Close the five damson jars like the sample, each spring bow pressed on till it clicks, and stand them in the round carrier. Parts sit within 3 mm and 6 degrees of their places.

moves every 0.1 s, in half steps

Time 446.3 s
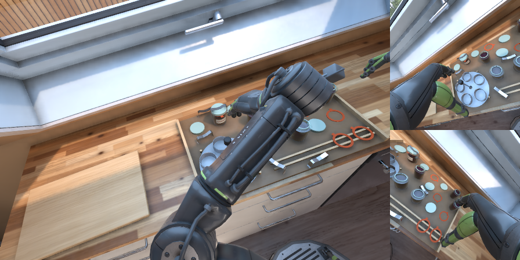C550 R621611365500600500456500590096t515488623i521606624m504606625r487607622l472604602e699599337 L525602334501600500544500410096t515512623i521394624m504394625r487393622l472396602e483585263

R499498497 L499498497
hold
R494500494496500502500
R489504491493500507500
R483508486488500511500
R476510482483500515500
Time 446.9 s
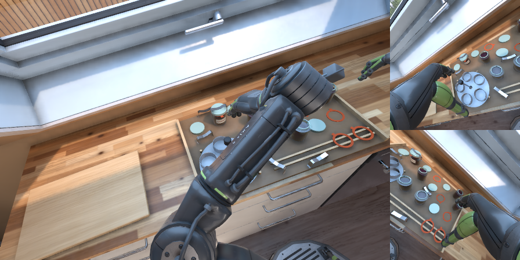C550 R619612363495600494456503590096t515488623i521606624m504606625r487607622l472604602e699599337 L525602334501600500544500410096t515512623i521394624m504394625r487393622l472396602e483585264

R470510476475500520500
R465510470469502525500
R460510466461502530500
R456506461455504532500
R453498459448508535500e501526503
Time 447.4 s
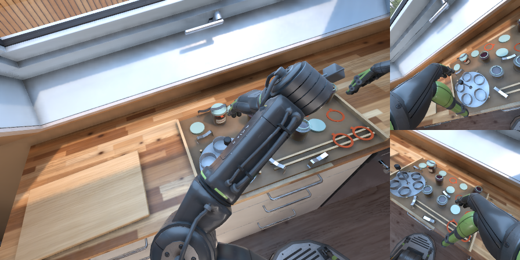C550 R608615355472589464455521587096t515488623i521606624m504606625r487607622l472604602e699603338 L525602334501600500544500410096t515512623i521394624m504394625r487393622l472396602e483585264

R451488458441512538500e501530503
R452480461436514539500e498530503
R453468466428518541500e501530498
R459456475418520542500e502530497
R465442491410524542500e506534494
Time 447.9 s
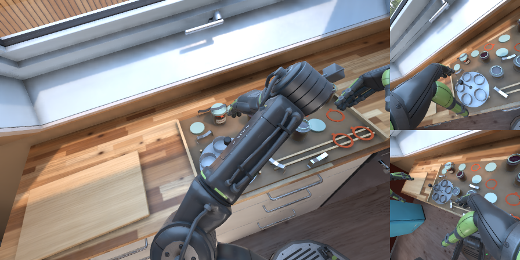C550 R594606344439535429453555568096t515488623i521606624m504606625r487607622l472604602e700611338 L525602334501600500544500410096t515512623i521394624m504394625r487393622l472396602e483585263

R473436511404528540500e504534493
R481432533395530539500
R493434558391530538500
R508444586383530540500
R523458611377532538500e506536487
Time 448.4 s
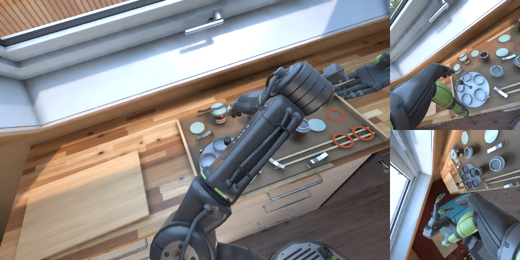C550 R590586358425447460438578512096t515488623i521606624m504606625r487607622l472604602e702619335 L525602334501600500544500410096t515512623i521394624m504394625r487393622l472396602e483585263

R536480631372532538500e508538484
R549506647372532538500e508534484
R562530653373532541500
R572554653373534543500
R577578644378536544500
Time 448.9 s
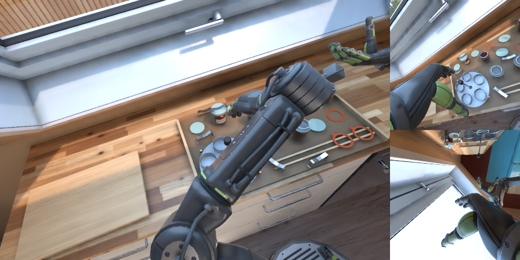C550 R606589402454436562411529464096t515488623i521606624m504606625r487607622l472604602e704628331 L525602334501600500544499410096t515512623i521394624m504394625r487393622l472396602e483585263

R583606629380538543500
R581626606382538542500
R570628575392538537500e499514494
R555614548405536528500e492514502
R534582525424530517500e485510512
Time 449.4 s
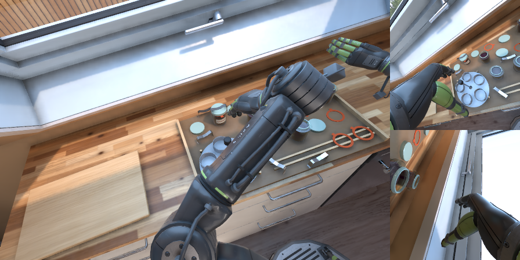C550 R627625430494519598405470500096t515488623i521606624m504606625r487607622l472604602e704632328 L525602334501600500544500410096t515512623i521394624m504394625r487393622l472396602e483585263

R515542510443524506500e480502520
R504512501456518497500e475494527
R497492493464514493500
R494486487466510490500
R494482480469508489500
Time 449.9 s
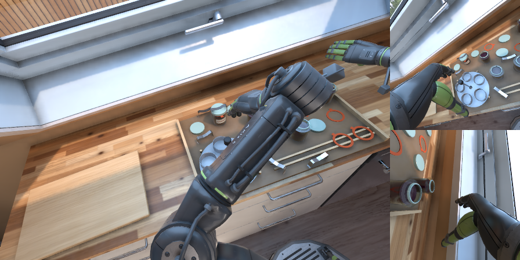C550 R630631430510558581406478528096t515488623i521606624m504606625r487607622l472604602e699630335 L525602334501600500544500410096t515512623i521394624m504394625r487393622l472396602e483585263

R501484477469508489500
R512492474466510494500
R525500476461512501500
R538510475457516507500e489496509
R549516473453518512500e492504504
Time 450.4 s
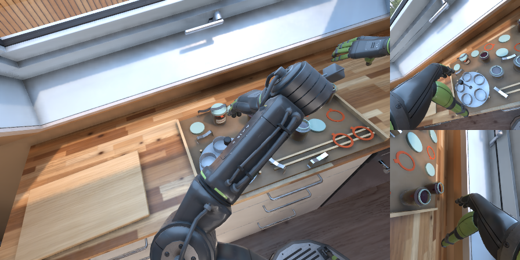C550 R635632423519581555410492542096t515488623i521606624m504606625r487607622l472604602e695626339 L525602334501600500544500410096t515512623i521394624m504394625r487393622l472396602e483585263

R555522471450520517500e497504501
R553522470452520521500e505502496
R547520469457518522500e506504494
R540514471461516520500e503506495
R534508474467514517500e502504497
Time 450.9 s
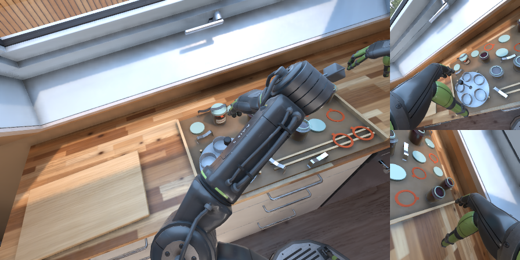C550 R648638414507599514419498559096t515488623i521606624m504606625r487607622l472604602e696627338 L525602334501600500544500410096t515512623i521394624m504394625r487393622l472396602e483585263

R524504478477510513500e502506497
R517500482485506509500
R508500488489504505500
hold
hold
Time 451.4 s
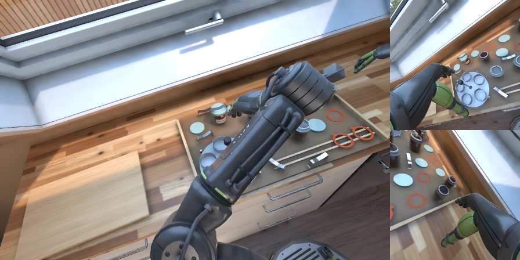C550 R652639410500600500423500563096t515488623i521606624m504606625r487607622l472604602e697628337 L525602334501600500544500410096t515512623i521394624m504394625r487393622l472396602e483585263

hold
hold
R499496497
R499494494
hold
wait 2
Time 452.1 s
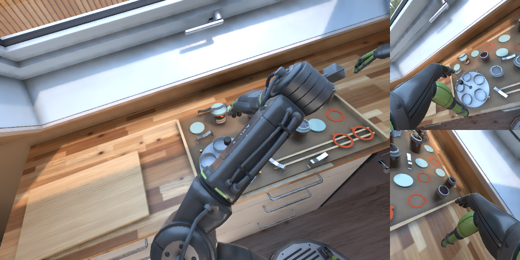C550 R651639410500600500423500563096t515488623i521606624m504606625r487607622l472604602e697628337 L525602334501600500544500410096t515512623i521394624m504394625r487393622l472396602e483585263

B500501500
B503508503
B509520507
B515533511
B519543514
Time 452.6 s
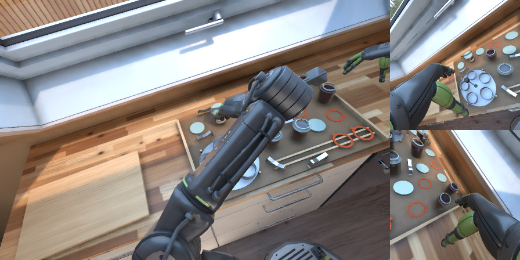C550 R638639410499600500421500561096t515488623i521606624m504606625r487607622l472604602e687628339 L513602331500600500546500411096t515512623i521394624m504394625r487393622l472396602e474585260

B522551516
B523555518
B523556518
B522552517
B519545514
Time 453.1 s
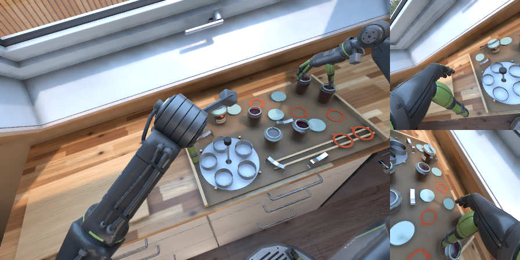C550 R594639410500600500417500556096t515488623i521606624m504606625r487607622l472604602e650628341 L474602323501600500551499414096t515512623i521394624m504394625r487393622l472396602e442585250

B515535511
B510523508
B504510504
hold
hold
